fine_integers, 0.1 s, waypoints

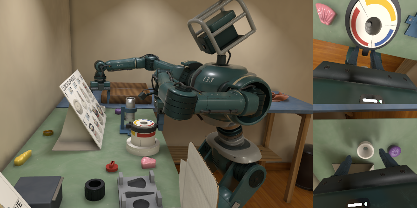R 457 -533 68, 1 0 -100, -100 1 -1, 82. L 289 -3 103, 0 -1 -100, -21 -98 1, 34. Base. Camera 670 922 482, -35 -90 -27, -94 35 5
45709,-53277,6828,-22107,22256,-43,8158,28932,-339,10347,31130,-3304,27,3408,0,0,0

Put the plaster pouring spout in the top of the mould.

45522,-53207,6228,-22216,22139,-34,8158,28932,-339,11347,31136,-3232,59,3405,-10,-1,-1
